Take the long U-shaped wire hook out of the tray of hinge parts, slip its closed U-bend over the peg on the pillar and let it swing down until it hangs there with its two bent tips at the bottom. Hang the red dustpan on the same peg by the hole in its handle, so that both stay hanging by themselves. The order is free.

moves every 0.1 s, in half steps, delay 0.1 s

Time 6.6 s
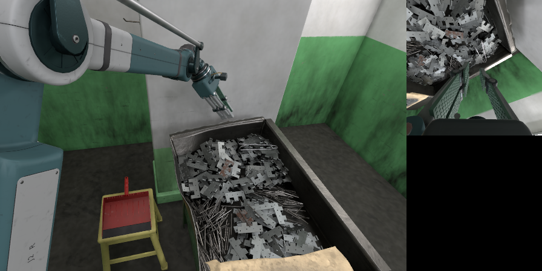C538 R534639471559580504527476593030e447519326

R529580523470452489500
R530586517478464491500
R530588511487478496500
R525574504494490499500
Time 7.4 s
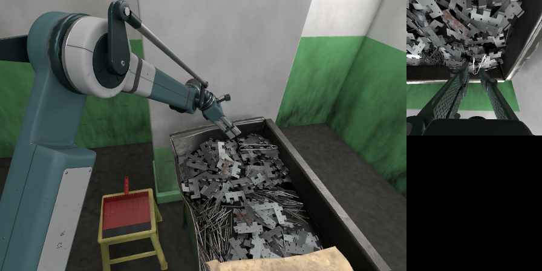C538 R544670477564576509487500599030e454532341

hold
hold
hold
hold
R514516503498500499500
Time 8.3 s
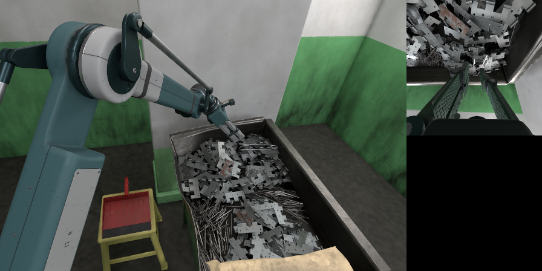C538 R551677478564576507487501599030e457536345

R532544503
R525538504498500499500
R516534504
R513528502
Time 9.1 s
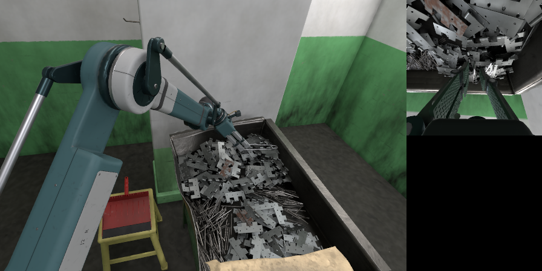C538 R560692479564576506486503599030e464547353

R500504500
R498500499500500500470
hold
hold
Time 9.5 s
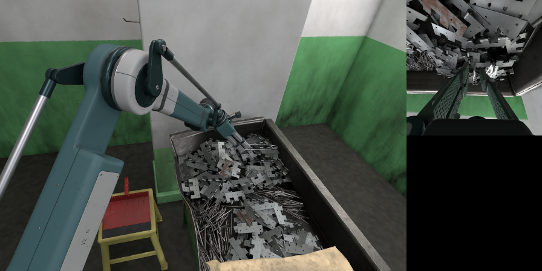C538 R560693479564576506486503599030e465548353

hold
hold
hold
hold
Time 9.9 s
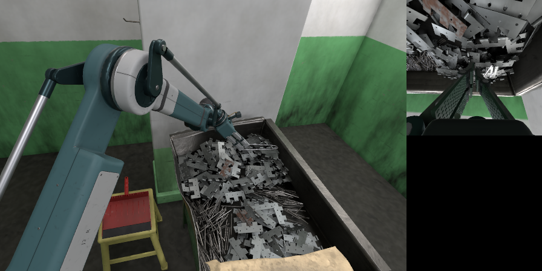C538 R560693479564576506486503599004e465548353

hold
R500488500
R500476500
R500462500
R502452501
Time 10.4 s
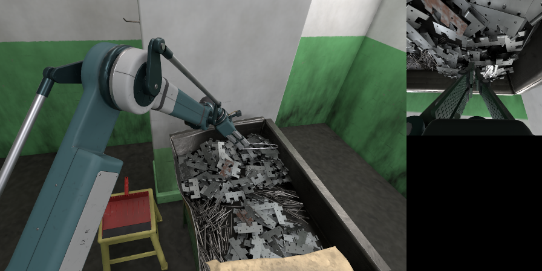C538 R560691479564577506486503599004e464546352

R502436496500500496500
R499426493499498493500
R489412490496496489500
R476404486494496486500
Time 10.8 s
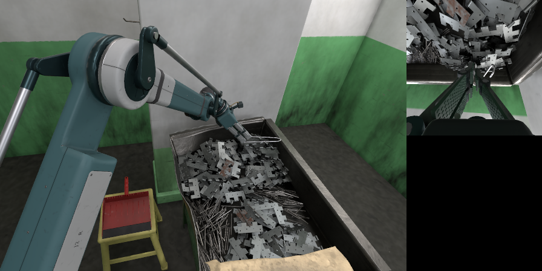C538 R560677478565576506486504599004e462540347

R453406483494496481500
R433416482494496481500
R419428482494496481500
R412440483494496481500
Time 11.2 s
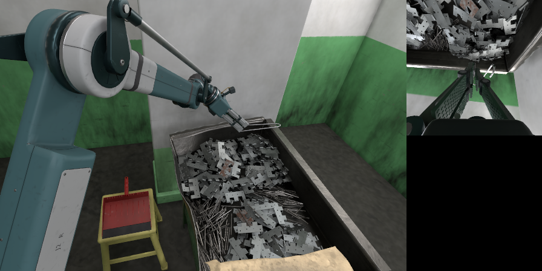C538 R551657475572569506483510598004e453529338

R405448484493496479500
R402454485493496479500
R400460486495498479500
R398462485495498479500
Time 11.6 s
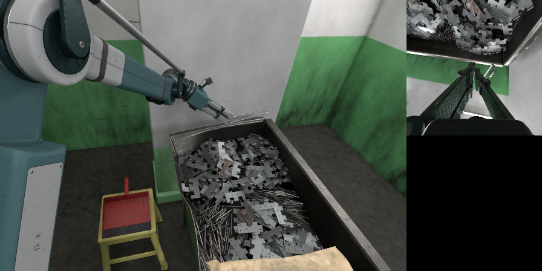C538 R530645471581558506481516597004e441523332

R395466486495496479500
R396470484495496479500
R394472483497496479500
R394474485498498477500
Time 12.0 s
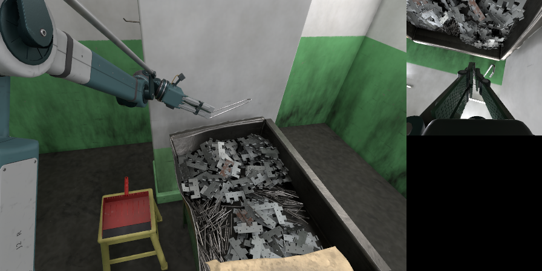C538 R508637468589545508480522595004e430519329

R394474485498498477500
R394474488498496477500
R394474485500496478500
R394474485501496476500
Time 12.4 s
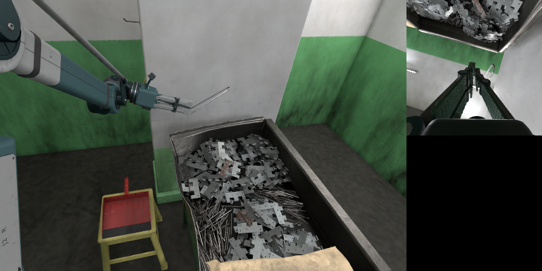C538 R484630465595530512480527594004e419518328

R393474487501496476500
R394474490503496477500
R394474492503496477500
R392474498505496476500
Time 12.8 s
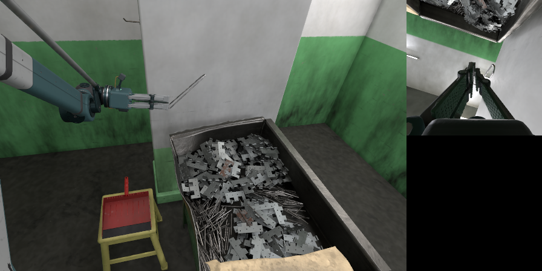C538 R461624462598513517480529594004e409519328

R391476504505496476500
R392478511505496476500
R395478519507496477500
R395480526507494477500
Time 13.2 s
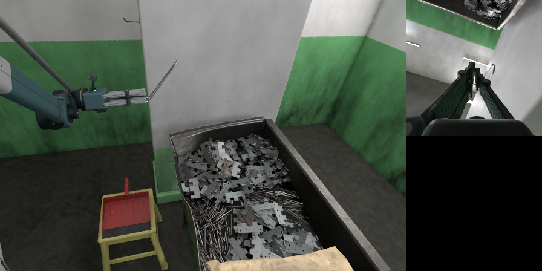C538 R437619463598496521481529594004e398524332

R397480536510494476500
R398482543510494476500
R403486552509494478500
R406486558509492478500
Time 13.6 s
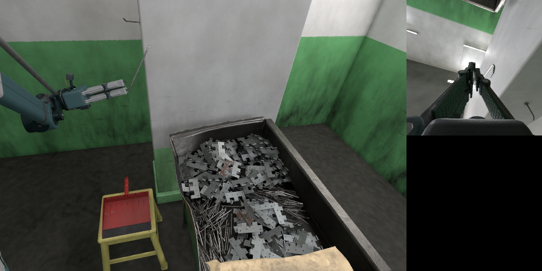C538 R415614470595480524482526595004e388532339

R413488568509490478500
R416490574511490479500
R424494581510490480500
R429496585510490480500
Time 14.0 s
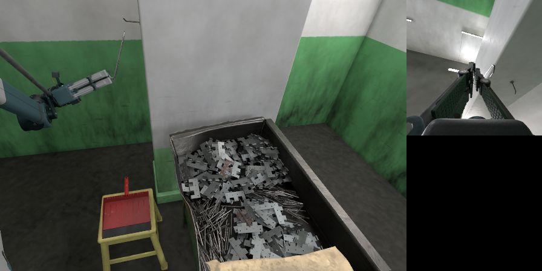C538 R396611485590465526481522596004e379546350

R435496591510490480500
R438498594509490482500
R444500595507490481500
R448502597507488481500
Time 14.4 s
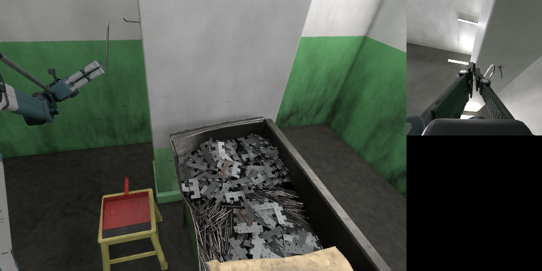C538 R381609504584452526480517596004e373564362

R452502597504490487500
R452502592503492490500
R461502574
R474502552
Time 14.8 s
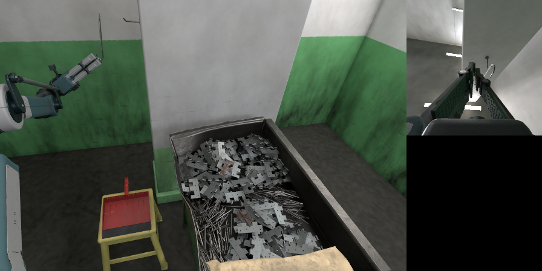C538 R371609525579445526478514597004e369586373

R487502527
hold
hold
hold
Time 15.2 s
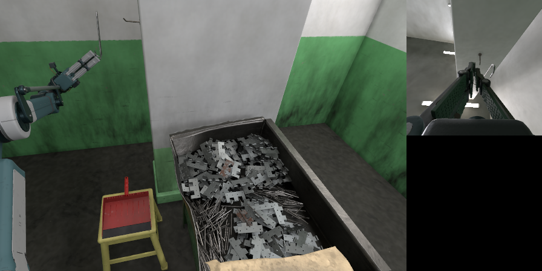C538 R367609532577443528476515596004e368593375

hold
hold
hold
R523504512
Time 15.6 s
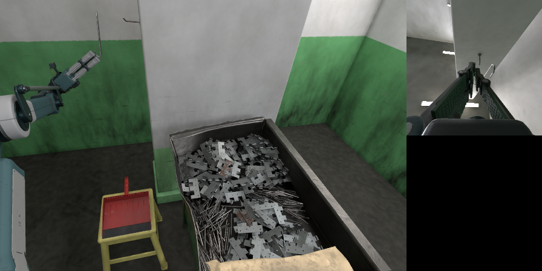C538 R367610532577443528476515596004e368593375

R548506524
R570510535501498498500
R576512540
R582510538
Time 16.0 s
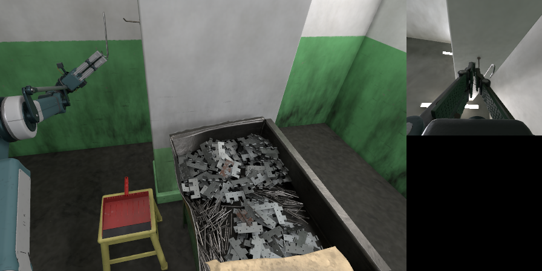C538 R376611537577443528476515596004e372594378

R572508531498498499500
R561504521
R551502514
R544504511
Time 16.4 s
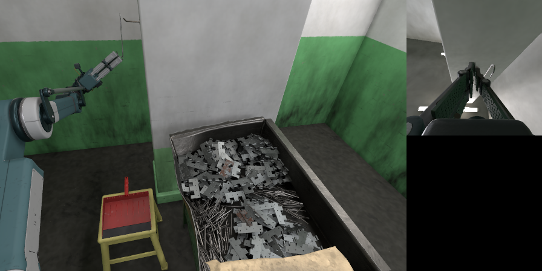C538 R392613544576442529475515596004e380596381

R539508511
R533514510
R532516507
R530518508
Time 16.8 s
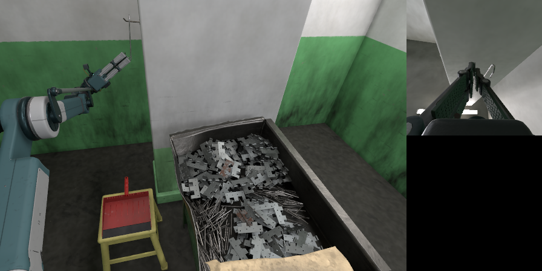C538 R401615546577443529475515596004e384596383

R528518507
R523518507
R522514504
R514510503
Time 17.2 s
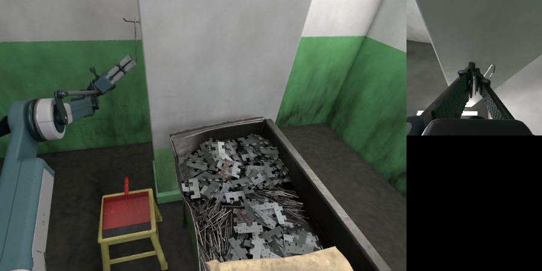C538 R408619548576443529475515596004e387599384

R505504503500500500528
R500500500
hold
hold
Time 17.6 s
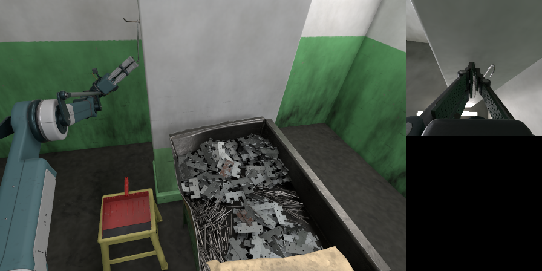C538 R410620548576442529475515596004e388599385

hold
hold
hold
hold
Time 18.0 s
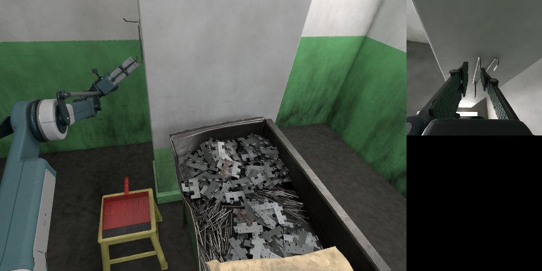C538 R409620548576443529475515596034e388599385

hold
R485510495
R468524488
R453534483
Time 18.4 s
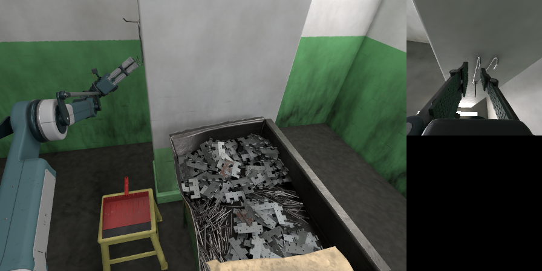C538 R408621547576443529475515596034e387600385

R451540478500498504500
R449556472503494517500
R459568466505492531500
R471578454508490542500
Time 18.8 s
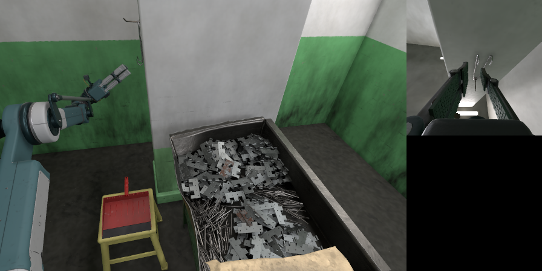C538 R398630543578446531471513595034e381601383

R486578444509490549503
R496576440510492552500
R502570438513494555505
R504568442513496555500
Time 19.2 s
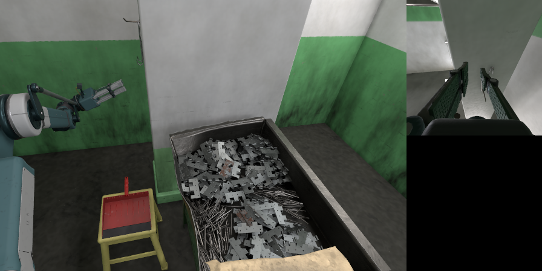C538 R393648531589470536461495592034e375590377

R504564442513498555505
R508562444513502555500
R510558445514504556500
R509556446514504556500
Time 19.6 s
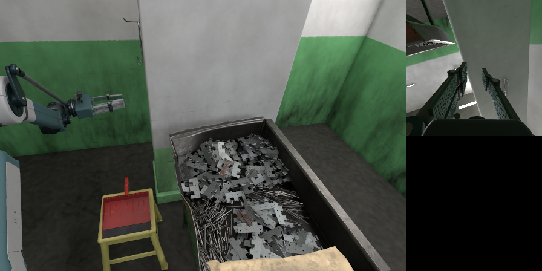C538 R394662518593501538464470588040e374574369

R509554446514506554500
R508554448514508554500
R510554449514510554504
R510550449514512554500
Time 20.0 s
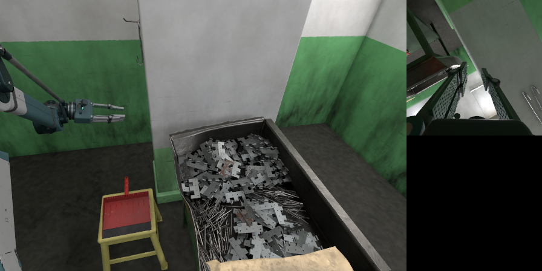C538 R396675506587531538482447583040e377560361

R511552450512512553505
R511550450512514553500
R509550451513516551507
R509552451511516550500
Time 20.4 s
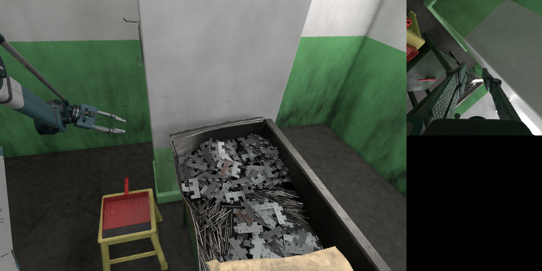C538 R398687495574556536512436576045e384547354

R510554453510518552500
R509556455510520552500
R509556455509520549500
R509558455507520548500
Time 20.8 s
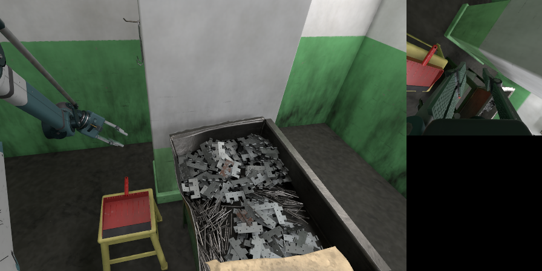C538 R400699484555576535545438565048e393539348

R511560454506520550503
R510564458505522549500
R508564457505524549500
R507570459503524548500
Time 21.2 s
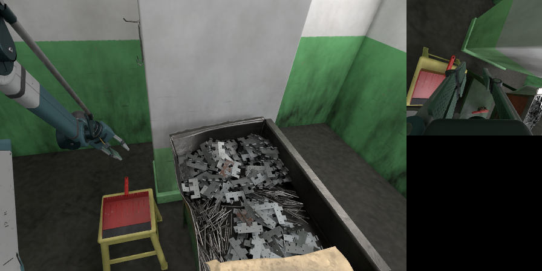C538 R401713474531589535573455550048e401535346

R509574460501524547500
R508582466499524547500
R509588469500524545500
R506594479498518535500
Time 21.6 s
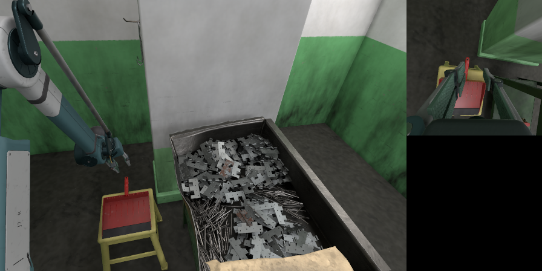C538 R403729465506593535593482532051e410538351

R506592487496510522500
R504578496495504511500
R503556499
R500528500
